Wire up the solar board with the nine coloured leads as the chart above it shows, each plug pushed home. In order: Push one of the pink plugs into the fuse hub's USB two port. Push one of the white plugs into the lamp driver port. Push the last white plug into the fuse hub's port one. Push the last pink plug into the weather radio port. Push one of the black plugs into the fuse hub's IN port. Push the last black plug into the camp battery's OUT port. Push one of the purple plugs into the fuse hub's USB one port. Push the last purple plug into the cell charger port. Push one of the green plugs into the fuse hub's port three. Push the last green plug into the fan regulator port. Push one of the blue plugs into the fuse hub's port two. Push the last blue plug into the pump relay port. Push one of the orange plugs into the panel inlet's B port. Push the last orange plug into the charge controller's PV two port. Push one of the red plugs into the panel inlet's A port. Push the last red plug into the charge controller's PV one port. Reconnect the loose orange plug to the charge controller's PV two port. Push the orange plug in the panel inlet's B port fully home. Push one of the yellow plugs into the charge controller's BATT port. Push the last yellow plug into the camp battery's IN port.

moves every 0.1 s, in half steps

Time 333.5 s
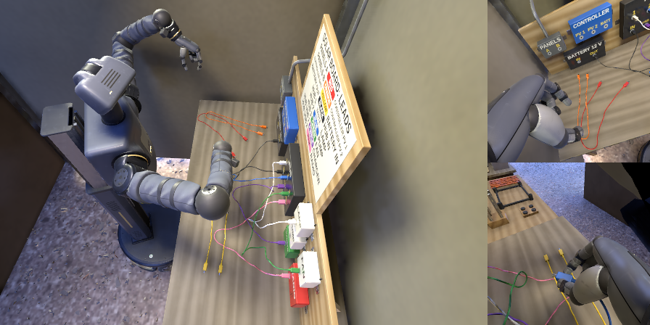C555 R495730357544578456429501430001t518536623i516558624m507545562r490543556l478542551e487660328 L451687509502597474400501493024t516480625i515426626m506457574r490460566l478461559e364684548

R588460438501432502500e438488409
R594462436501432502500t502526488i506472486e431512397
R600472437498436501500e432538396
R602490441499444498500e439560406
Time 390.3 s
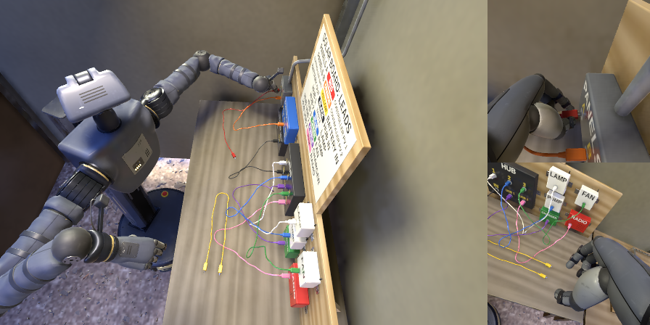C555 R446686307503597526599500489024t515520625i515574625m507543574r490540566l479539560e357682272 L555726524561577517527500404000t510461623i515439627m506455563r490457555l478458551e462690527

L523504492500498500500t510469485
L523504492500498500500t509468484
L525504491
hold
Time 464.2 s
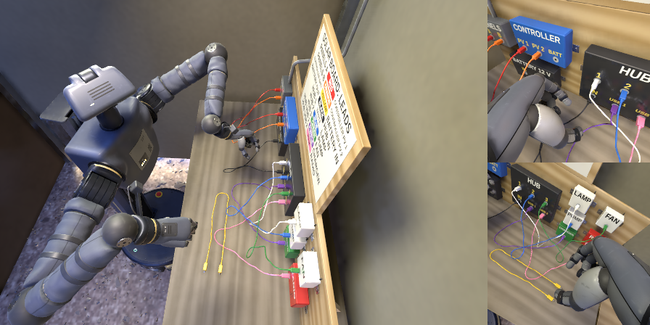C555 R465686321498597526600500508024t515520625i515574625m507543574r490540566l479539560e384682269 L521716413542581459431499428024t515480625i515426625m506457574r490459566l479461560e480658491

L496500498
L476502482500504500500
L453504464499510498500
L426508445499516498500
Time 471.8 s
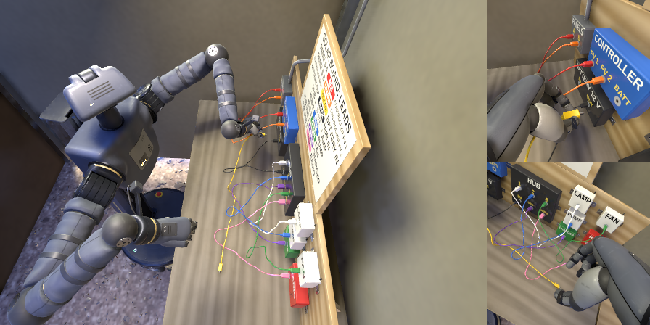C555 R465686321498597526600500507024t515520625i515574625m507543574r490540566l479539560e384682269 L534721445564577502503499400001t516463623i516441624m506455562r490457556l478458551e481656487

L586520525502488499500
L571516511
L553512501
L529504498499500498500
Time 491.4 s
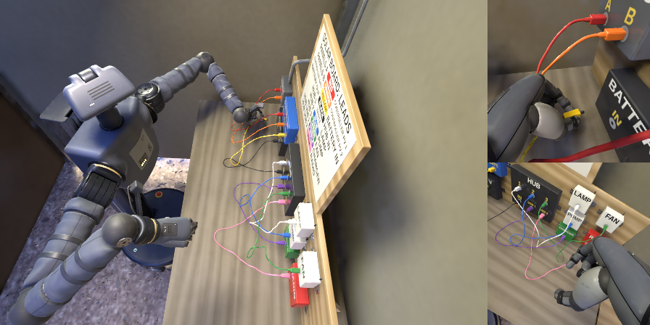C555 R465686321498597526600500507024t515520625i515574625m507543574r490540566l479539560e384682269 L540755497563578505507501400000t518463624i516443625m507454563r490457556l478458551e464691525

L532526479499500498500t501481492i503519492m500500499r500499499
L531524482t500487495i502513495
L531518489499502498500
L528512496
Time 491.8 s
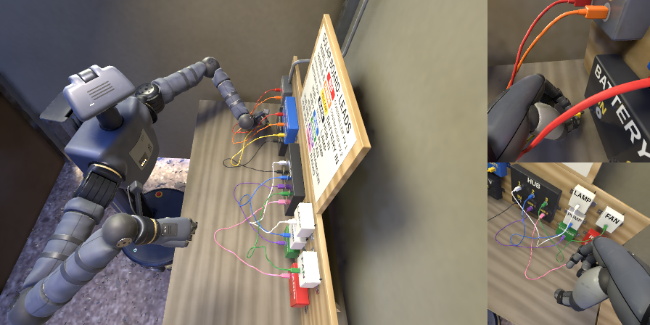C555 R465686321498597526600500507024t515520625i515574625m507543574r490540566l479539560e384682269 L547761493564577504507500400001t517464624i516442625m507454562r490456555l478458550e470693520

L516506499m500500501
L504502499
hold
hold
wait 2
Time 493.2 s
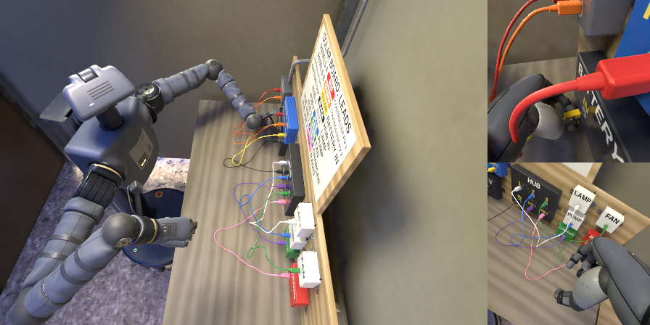C555 R465686321498597526600500508024t515520625i515574625m507543574r490540566l479539560e384682269 L553761492559580504507500400001t517464624i517443625m507454563r489457556l478458551e474693516

L506502501t501483494i502516493
Lt502480492i503520491
Lt503476490i504523490
Lt503473488i504526488
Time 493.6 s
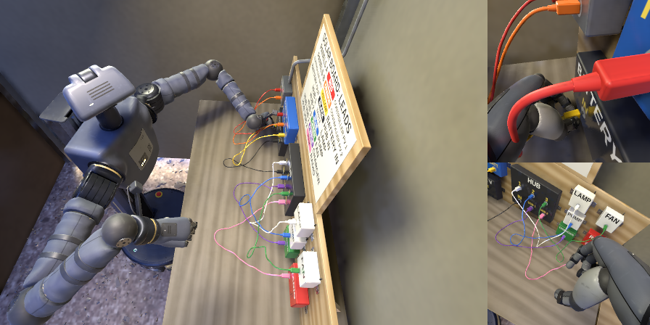C555 R465686321498597526600500508024t515520625i515574625m507543574r490540566l479539560e384682269 L554761493559580504507500400000t517464624i517443625m507454563r489457556l478458551e474694515

Lt504470486i505529485
Lt504467484i506531483
hold
hold
L506502501500502500500
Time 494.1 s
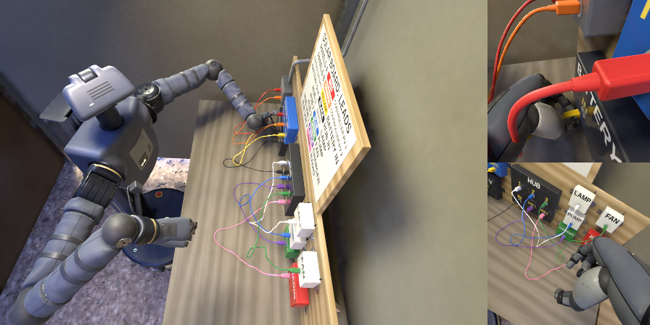C555 R465686321498597526600500508024t515520625i515574625m507543574r490540566l479539560e384682269 L554761492559580504507500400000t516463624i516443625m507454563r489457556l478458551e474694515

L506502501500506500500
L507502500
hold
L508502497
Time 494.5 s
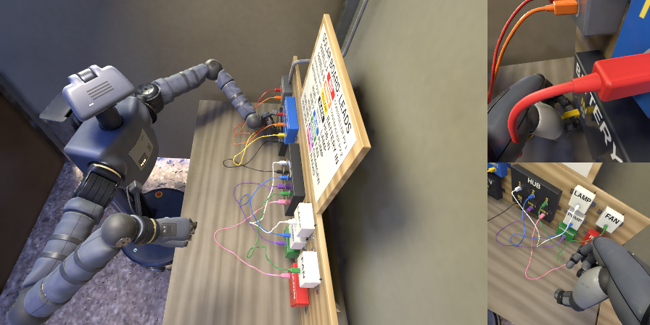C555 R465686321498597526600500508024t515520625i515574625m507543574r490540566l479539560e384682269 L554761493559580503505500400000t516463624i516443625m507454563r489457556l478458551e474693516

L508504497500500500500
L509504496500496500500
L511504495500494500500
L513504494500492500500
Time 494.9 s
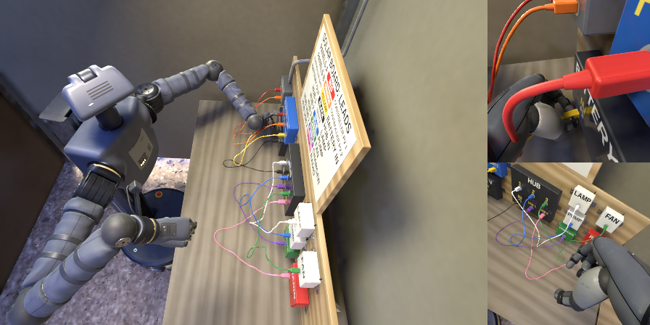C555 R465686321498597526600500508024t515520625i515574625m507543574r490540566l479539560e384682269 L554761492559581505509500400000t516463624i516442625m507454563r489457556l478458551e475694515

L515504493500490500500t506469484
L516504492500490500500
R504502499 L521504491500490500500
L523502492499492498500
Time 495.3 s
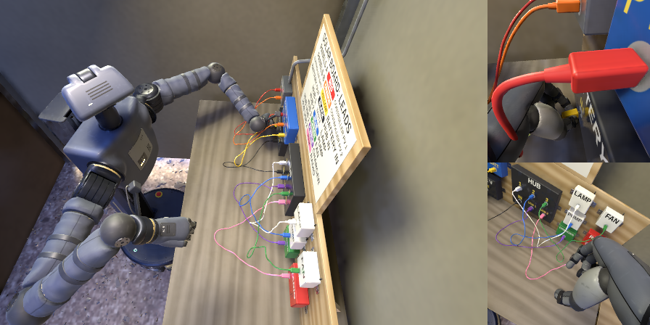C555 R464686321498597526600500508024t515520625i515574625m507543574r490540566l479539560e384682269 L555761492558581510517500401000t515461623i516441625m507454563r489457556l478458551e477695511

L523502492499496498500t505470485
L524502494499498498500
L524502494
L522502493497500499500
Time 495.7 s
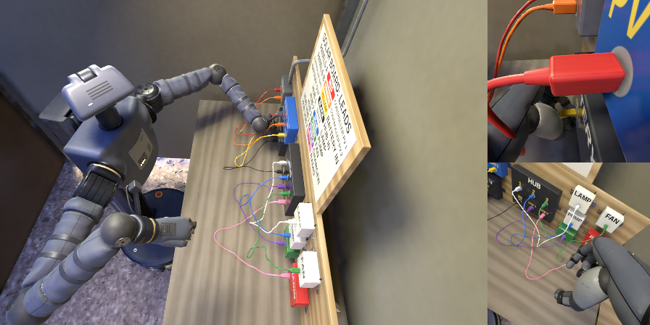C555 R465686321498597526600500508024t515520625i515574625m507543574r490540566l479539560e384682269 L557761492558581512519500402000t511459622i516439626m507454563r489457556l478458551e479695509

L519502492
hold
hold
hold
L508502495
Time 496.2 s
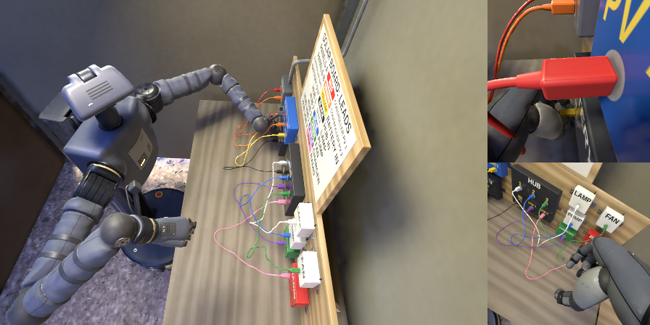C555 R465686321498597526600500508024t515520625i515574625m507543574r490540566l479539560e384682269 L557761492558581511520500402000t511458622i516439626m507454563r489457556l478458551e479695509

L504500495
L499500496500502500500
L497500495
L497500495
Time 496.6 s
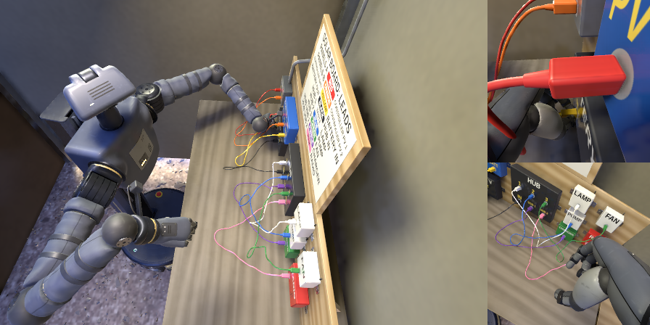C555 R465686321498597526600500507024t515520625i515574625m507543574r490540566l479539560e384682269 L556761492558581511519500402000t512459622i516439626m507454563r489457556l478458551e478695510

hold
hold
L499498498500500500500
hold
Lt508473486i506535481
hold
L500500500
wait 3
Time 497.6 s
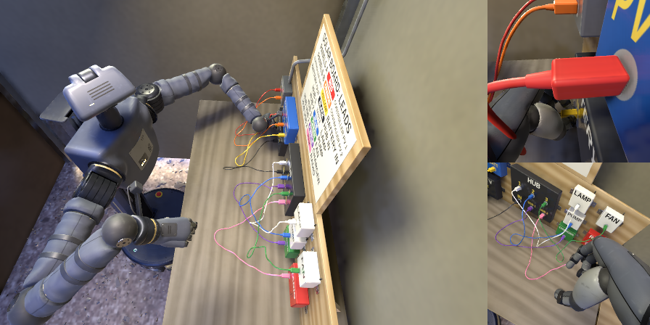C555 R465686321498597526600500508024t515520625i515574625m507543574r490540566l479539560e384682269 L556761492558581511519500402000t513459622i516440626m507454563r489457556l478458551e478695510

Lt506480491i504525489
Lt502494498i501508498
Lt500501500i501499500
Lt501502500i501498500
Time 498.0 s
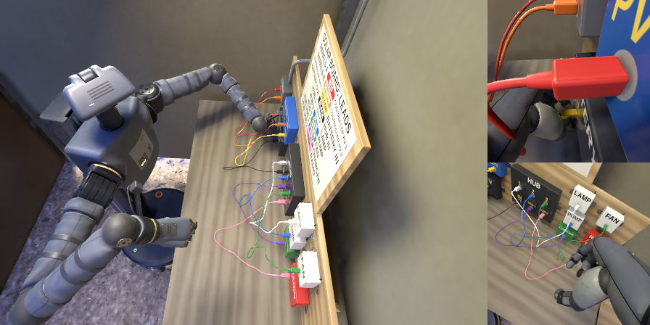C555 R465686321498597526600500508024t515520625i515574625m507543574r490540566l479539560e384682269 L556761492558581511519500402000t512461623i517438626m507454563r489457556l478458551e478695510

Lt501503500i500497500
Lt500505500i499496500m500500501r500500501
Lt501515501i499488499m500501505r500501502l500501501
Lt501515501i499490499m500500506r500502506l501502505
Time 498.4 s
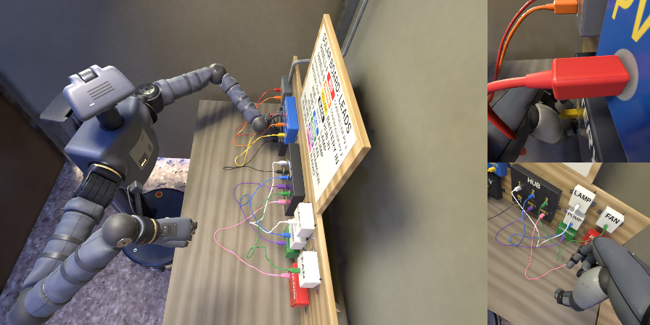C555 R465686321498597526600500508024t515520625i515574625m507543574r490540566l479539560e384682269 L556761492558581511519500402014t513471623i516429625m507455566r490458557l478459551e478695510

Lt502512501m499500506r500501504l501502504
L500498500t503508501i500499500m499501505l501501506
Lt504507501m500501504r501502504
Lt504506501m500500502l500501504
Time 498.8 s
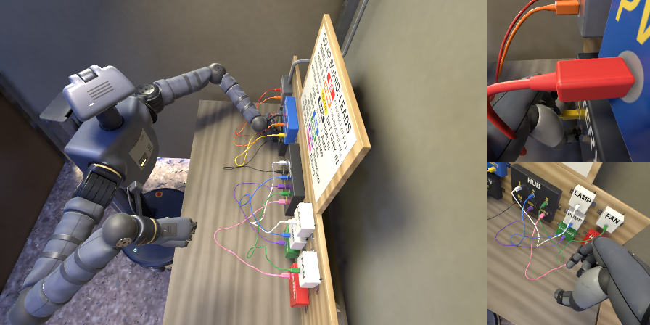C555 R465686321498597526600500508024t515520625i515574625m507543574r490540566l479539560e384682269 L556761492558581511519500402022t513478624i515426625m506456572r490459562l479460557e478695510

Lm500500502l500500502
L505500497t505505501m500501502r500500502l500500501
L502496496t505505501
L492484495t506505501r500499501
L483470496499502498500
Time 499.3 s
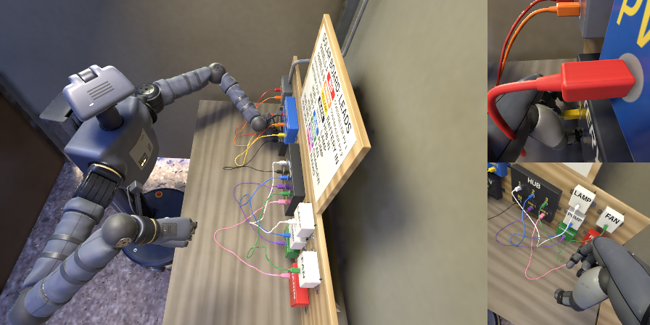C555 R465686321498597526600500508024t515520625i515574625m507543574r490540566l479539560e384682269 L555760492558581511519500402026t515482625i516426625m506457574r490461566l478461559e478694511

L472466501499504498500
L462468511500504500500t499499500
L456472517500506500500t497497500
L454478518500508500500
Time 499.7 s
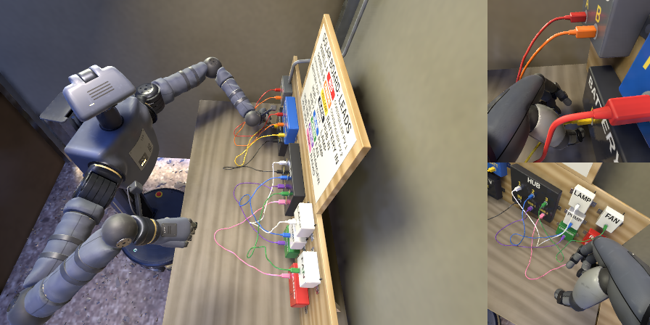C555 R465686321498597526600500508024t515520625i515574625m507543574r490540566l479539560e384682269 L548753493559580509516499401026t517483625i516426625m506457574r491460566l478461559e472691518

L460480516500510500500
L467484512500508500500
L481490508
hold
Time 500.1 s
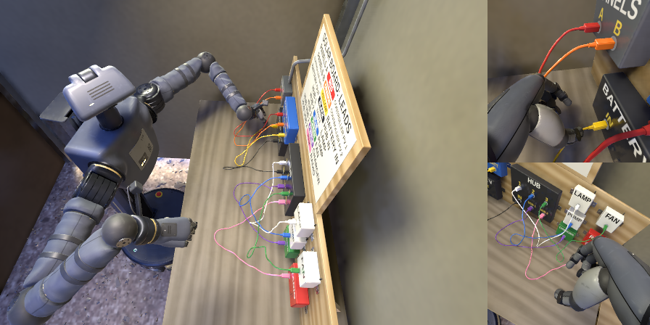C555 R465686321498597526600500508024t515520625i515574625m507543574r490540566l479539560e384682269 L541749496560580506510499401025t515481625i516426625m506457574r491460566l478461559e465690524

L500500500500500500500
hold
L496496501
L482476502500502500500
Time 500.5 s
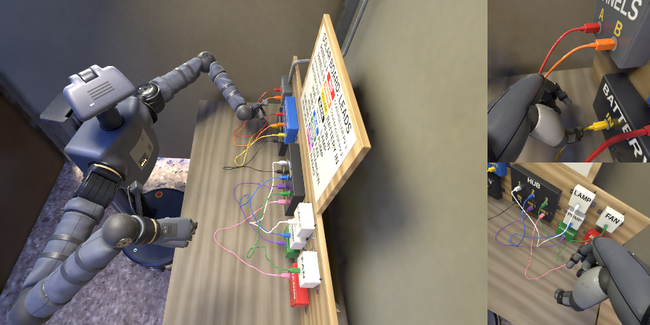C555 R465686321498597526600500508024t515520625i515574625m507543574r490540566l479539560e384682269 L541749496560580506510499401025t515481625i516426625m506457574r491460566l478461559e464690525

L469454504500504500500
L456436502500506500500
L448422498500510500500
L442412488501516502500
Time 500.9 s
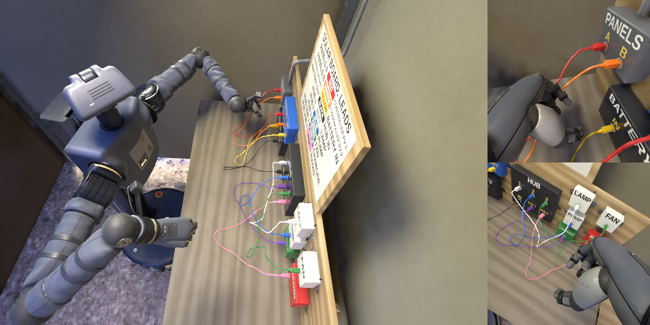C555 R465686321498597526600500508024t515520625i515574625m507543574r490540566l479539560e384682269 L532736496560580503505499400025t515481625i516426625m506457574r491460566l478461559e456687531

L439408475501522504500
L438408459502534506500
L442412444502546506500
L451424432501554509500
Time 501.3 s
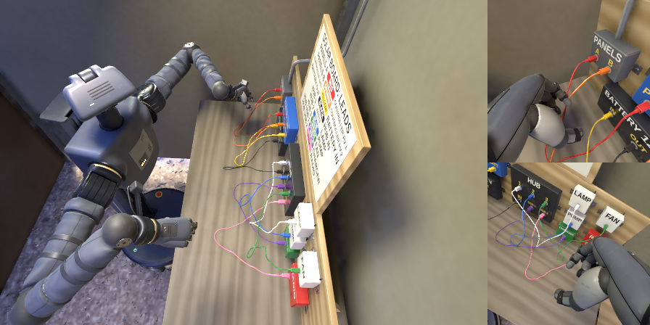C555 R465686321498597526600500508024t515520625i515574625m507543574r490540566l479539560e384682269 L519717487556582489481500402025t515481625i516426625m506457574r491460566l478461559e447685536

L463436424502560511500
L470444424503562508500e488482500
L474450431504556507500
L480462447503544505500
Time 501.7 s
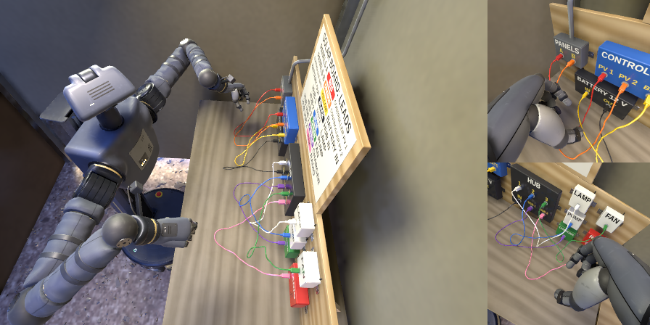C555 R465686321498597526600500508024t515520625i515574625m507543574r490540566l479539560e384682269 L511705471542586470442500418025t515481625i516426625m506457574r491460566l478461559e444682536

L487474461502530503500
L494488480
L499496496498504501500
L500500500498502501500
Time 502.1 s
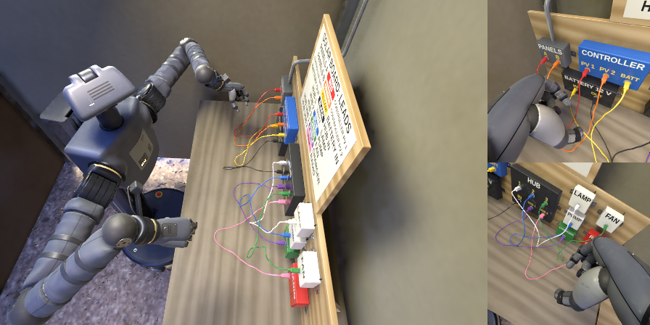C555 R465686321498597526600500508024t515520625i515574625m507543574r490540566l479539560e384682269 L509701466536587466432500427025t515481625i516426625m506457574r491460566l478461559e445681536

hold
hold
hold
hold
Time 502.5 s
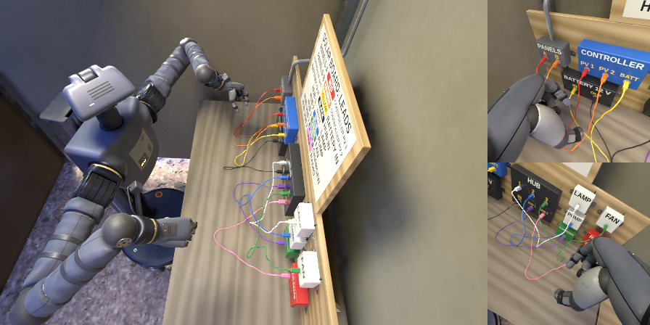C555 R465686321498597526600500508024t515520625i515574625m507543574r490540566l479539560e384682269 L509701466536587465431499427025t515481625i516426625m506457574r491460566l478461559e445681536

hold
hold
hold
hold
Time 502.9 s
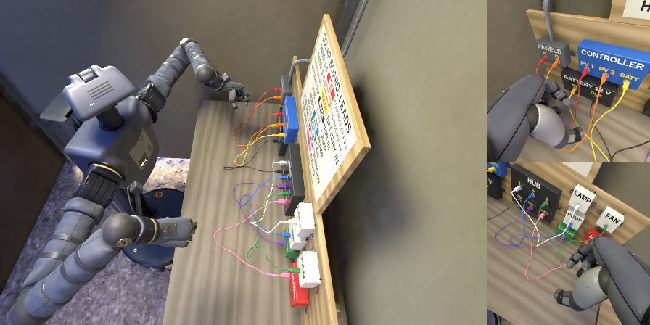C555 R465686321498597526600500508024t515520625i515574625m507543574r490540566l479539560e384682269 L509701466536587465431499427025t515481625i516426625m506457574r491460566l478461559e445681536

done
